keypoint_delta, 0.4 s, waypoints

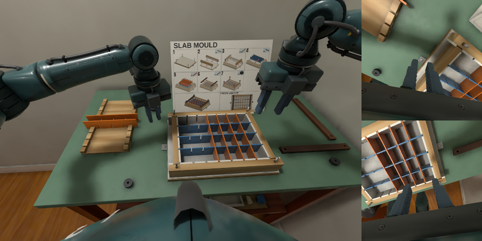R 237 272 307, 0 100 0, 100 0 -5, 41. L -87 354 359, 0 100 -1, 91 0 42, 17. Base. Head 3 46. Camera 482, 0 72 70, 100 0 0

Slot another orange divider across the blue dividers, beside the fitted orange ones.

R500500500500500500500500500 L433515536489501514511500487 B500500500 E501500
